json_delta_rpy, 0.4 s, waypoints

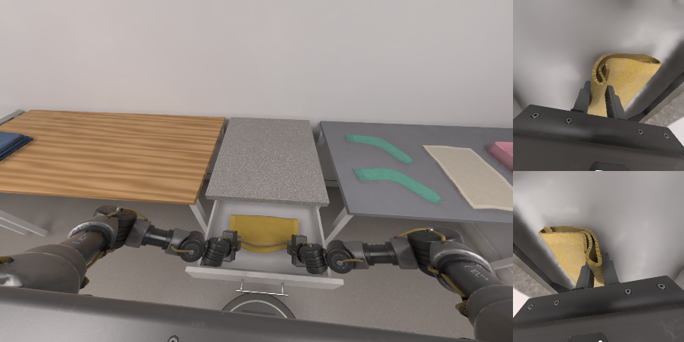R 408 -119 34, 47 24 -85, -87 -3 -49, 15. L 403 117 34, 49 -22 -85, 87 1 50, 26. Base. Head 5 48. Camera 129 7 828, 67 6 -74, 9 -100 0

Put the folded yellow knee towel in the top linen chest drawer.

{"right": {"position": {"x": -3.2, "y": 0.8, "z": 2.9}, "rotation": {"roll": -3.1, "pitch": 8.9, "yaw": -2.0}, "grip": 0.38}, "left": {"position": {"x": -3.3, "y": -1.0, "z": 2.3}, "rotation": {"roll": 2.6, "pitch": 9.2, "yaw": 1.6}, "grip": 0.37}, "head": {"pan": 0.1, "tilt": 0.0}}
